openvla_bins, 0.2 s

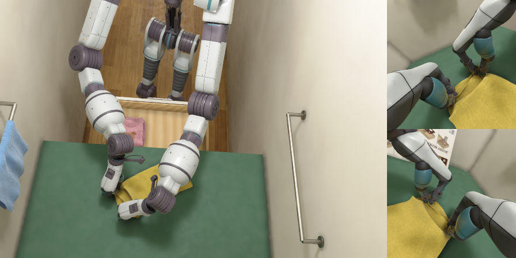R -337 267 1583, -3 49 87, -51 74 -43, 1, tips 20 44 154, 26 62 154, 6 68 155. L -271 357 1547, -15 39 91, 95 -20 24, 0, tips 21 -51 153, 32 -63 155, 6 -64 153. Base. Camera 2385, 11 -45 -88

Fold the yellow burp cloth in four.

130 125 123 126 127 129 0 128 128 128 128 128 128 128 128 128 130 125 123 130 126 129 0 128 128 128 128 128 128 128 128 128 128 128 128
